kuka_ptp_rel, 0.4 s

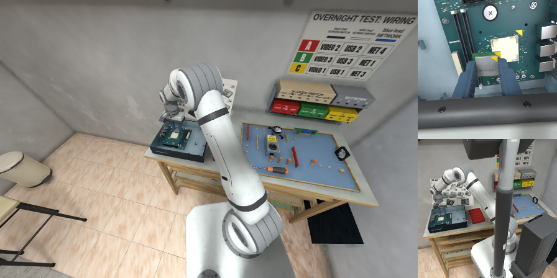R joints -25 41 87 0 53 -131, 605 260 935, -1 -1 -100, 40 92 -1, 29. Torso joints 505. Base. Camera 1 141 1536, 64 -8 -76, -12 -99 0

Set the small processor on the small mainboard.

PTP_REL {A1 -1.57, A2 4.79, A3 -4.63, A4 -0.21, A5 0.03, A6 -1.57}
GRIP(0.7)
